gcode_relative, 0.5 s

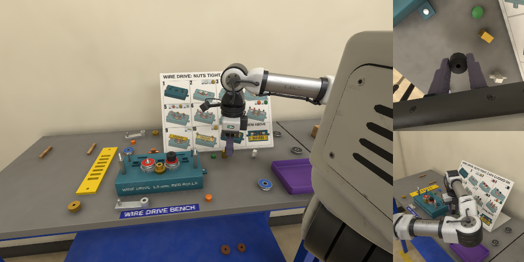R 635 28 73, 0 -1 -100, 95 -32 0, 26. Base. Camera 143 184 412, 88 -9 -47, -11 -99 -1

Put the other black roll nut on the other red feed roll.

G91 G1 X3.7 Y15.4 Z5.3 A0.0 B0.0 C7.5 S0.2
